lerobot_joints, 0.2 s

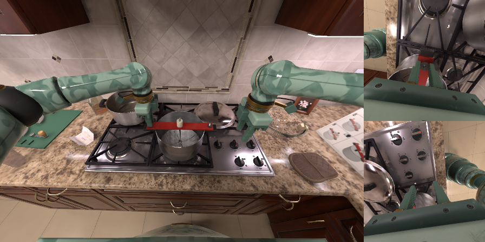R joints 103 52 -99 117 128 -104 6, 400 -225 246, 0 0 -100, -100 0 0, 44. L joints 91 30 -91 89 123 -107 1, 492 141 210, 0 0 -100, 100 -3 0, 21. Torso joints 464. Base. Head 0 45. Camera 111 0 594, 71 0 -71, 0 -100 0
{"right_j1.pos": 102.9, "right_j2.pos": 52.1, "right_j3.pos": -99.0, "right_j4.pos": 116.5, "right_j5.pos": 128.2, "right_j6.pos": -104.3, "right_j7.pos": 6.4, "right_grip.pos": 40, "left_j1.pos": 91.1, "left_j2.pos": 30.2, "left_j3.pos": -91.0, "left_j4.pos": 89.2, "left_j5.pos": 123.2, "left_j6.pos": -107.0, "left_j7.pos": 1.4, "left_grip.pos": 19, "t1.pos": 464.2, "forward.pos": 0.0, "left.pos": 0.0, "turn_left.pos": 0.0, "pan.pos": 0.1, "tilt.pos": 44.9}

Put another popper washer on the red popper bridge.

{"right_j1.pos": 102.9, "right_j2.pos": 52.1, "right_j3.pos": -99.0, "right_j4.pos": 116.5, "right_j5.pos": 128.2, "right_j6.pos": -104.3, "right_j7.pos": 6.4, "right_grip.pos": 40, "left_j1.pos": 90.9, "left_j2.pos": 30.2, "left_j3.pos": -91.0, "left_j4.pos": 89.3, "left_j5.pos": 123.0, "left_j6.pos": -106.8, "left_j7.pos": 1.3, "left_grip.pos": 0, "t1.pos": 464.2, "forward.pos": 0.0, "left.pos": -0.1, "turn_left.pos": 0.0, "pan.pos": 0.1, "tilt.pos": 44.9}
